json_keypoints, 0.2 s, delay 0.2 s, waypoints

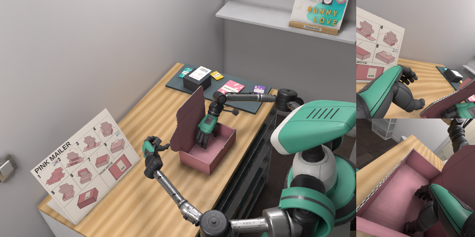R 537 -200 877, 2 1 -100, 29 96 1, 78, tips 16 0 124, 21 93 126, 4 93 125, -13 94 121, -27 93 108. L 690 -1 1022, -18 -86 -47, -98 21 0, 54, tips 15 -12 124, 21 -81 126, 4 -81 125, -12 -82 122, -28 -84 110. Base. Camera 130 928 2173, 32 -65 -69, -92 -37 -8
{"right": {"points": [534.8, -200.7, 996.6, 522.4, -246.8, 876.2, 550.9, -153.4, 877.1], "thumb": [16.3, 0.1, 124.1], "index": [21.1, 92.8, 126.0], "middle": [4.1, 92.6, 124.9], "ring": [-12.8, 93.8, 121.5], "little": [-27.1, 93.3, 107.7]}, "left": {"points": [712.2, 102.3, 1078.3, 654.0, 6.4, 1021.8, 726.4, -9.1, 1022.0], "thumb": [14.8, -12.2, 124.4], "index": [21.1, -81.0, 125.5], "middle": [4.5, -81.5, 125.3], "ring": [-12.3, -81.6, 121.7], "little": [-27.7, -83.9, 109.6]}, "base": [0.0, 0.0, 0.000]}

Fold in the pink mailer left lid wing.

{"right": {"points": [537.4, -199.2, 990.2, 523.7, -246.8, 870.9, 551.7, -155.4, 869.6], "thumb": [15.0, 1.4, 124.3], "index": [20.5, 91.8, 125.1], "middle": [3.9, 92.5, 125.2], "ring": [-12.8, 93.4, 121.4], "little": [-27.5, 94.6, 106.7]}, "left": {"points": [670.9, 103.9, 1073.9, 610.1, 10.4, 1016.1, 682.1, -7.2, 1016.4], "thumb": [14.9, -12.0, 124.4], "index": [21.1, -81.2, 125.5], "middle": [4.5, -81.6, 125.3], "ring": [-12.3, -81.8, 121.7]}, "base": [0.1, 0.0, 0.000]}
